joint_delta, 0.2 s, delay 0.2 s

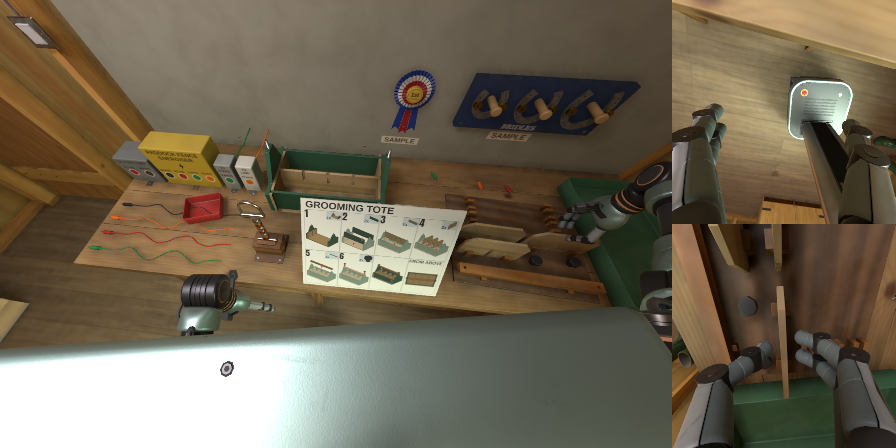R joints 18 61 49 58 -84 -23, 398 -725 136, 4 -1 -100, 98 -22 4, 25, tips 0 -21 145, 12 20 146, -12 21 146. L joints -31 6 127 5 -96 94, 251 254 29, 0 0 -100, 0 -100 0, 126, tips 0 75 145, 12 -74 147, -12 -74 147. Torso joints 837. Base. Camera 118 -6 742, 50 -3 -87, -6 -100 0

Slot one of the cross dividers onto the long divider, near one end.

R531463441459529472488t500507500i500493500m500494500 B500500500
